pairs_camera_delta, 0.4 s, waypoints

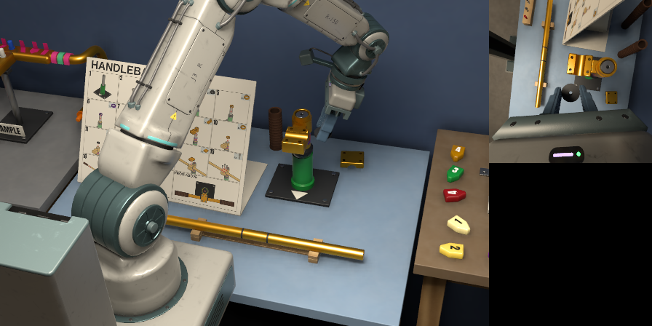R 160 -69 1436, -28 73 62, 9 -63 77, 35. Base. Camera 1860, -6 -78 -63

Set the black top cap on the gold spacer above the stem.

position x=-16 y=-62 z=+42 rotation rx=-1.0 ry=-13.1 rz=-10.7 grip=-35 | base forward=+0 left=+0 turn_left=+0.0
